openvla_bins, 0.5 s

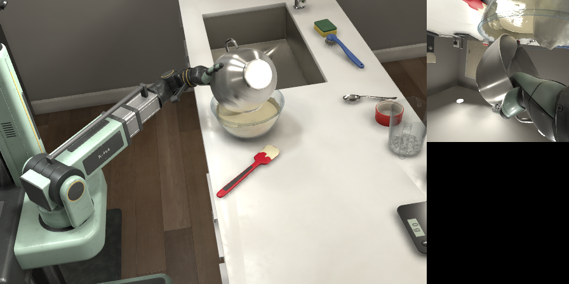R 26 -232 1644, 30 -34 -89, 95 19 24, 2, tips 16 44 123, 22 58 125, 4 63 124, -12 64 119. Camera 1150, -9 -76 -64

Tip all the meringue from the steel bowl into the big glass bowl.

126 127 131 122 132 125 0 128 128 128 128 128 128 128 128 128 128 128 128
